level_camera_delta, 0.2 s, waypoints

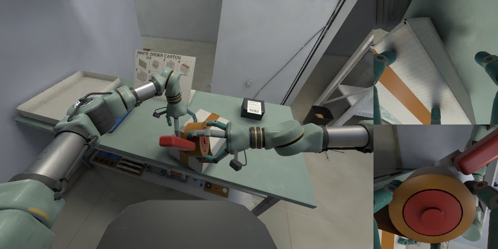R 34 362 291, -93 29 23, -11 -81 57, 99, tips 0 -62 146, 48 26 147, -48 27 146. L -26 513 472, 16 98 -12, -79 20 58, 130, tips 0 73 147, 64 -36 146, -63 -36 146. Base. Head 0 46. Camera 633, 0 72 69, 100 0 0

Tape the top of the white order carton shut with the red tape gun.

R539513510502485480485t500539494i456472484m546473483 L498511500502501503485t500501500i496509502m502502501 B500500500 E501500
